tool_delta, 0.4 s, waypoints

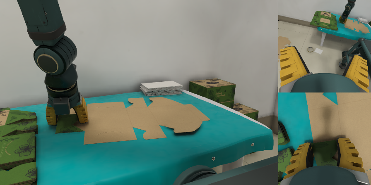R -189 236 573, -7 91 42, 99 0 17, 50. L -140 32 -147, -34 39 85, 92 -5 39, 87. Camera 604, 0 28 96, 100 1 0

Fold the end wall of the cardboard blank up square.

R502502497507500503493 L500500500500500500501
